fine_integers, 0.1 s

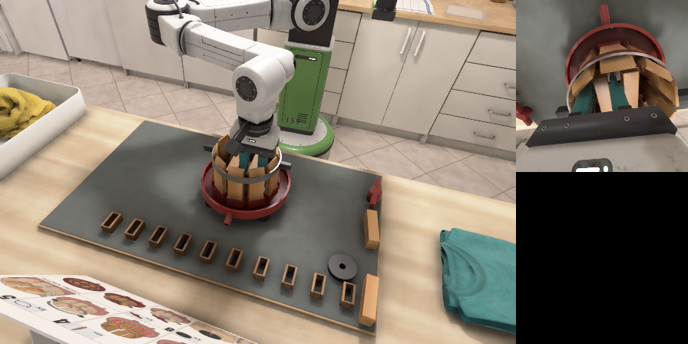R 773 -21 109, 0 0 -100, -5 -100 0, 29. Base. Camera 1292 97 614, -71 -15 -69, -24 97 5
77346,-2069,10921,-31402,779,40,2889,0,0,0

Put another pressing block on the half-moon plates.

77348,-2059,10916,-31403,779,47,3788,2,-1,0
